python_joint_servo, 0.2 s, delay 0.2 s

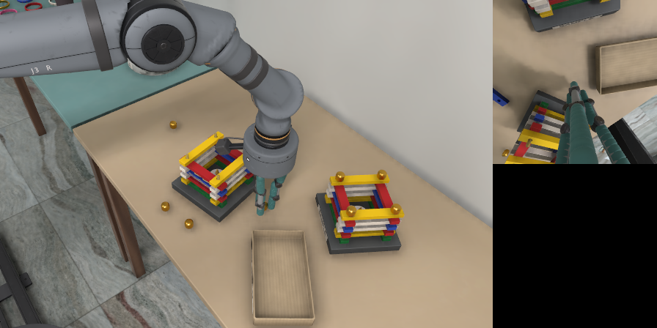R joints 22 -4 82 56 -13 50 -26, 656 -200 43, 0 0 -100, -7 -100 0, 17. Torso joints 864. Camera 256 -592 760, 45 51 -73, 78 -63 4
arm.servo_j([0.383, -0.077, 1.430, 0.971, -0.223, 0.864, -0.461])
arm.gripper.move(0.017)
torso.move(0.864)

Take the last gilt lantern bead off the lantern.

arm.servo_j([0.375, -0.068, 1.519, 0.890, -0.220, 0.846, -0.455])
arm.gripper.move(0.009)
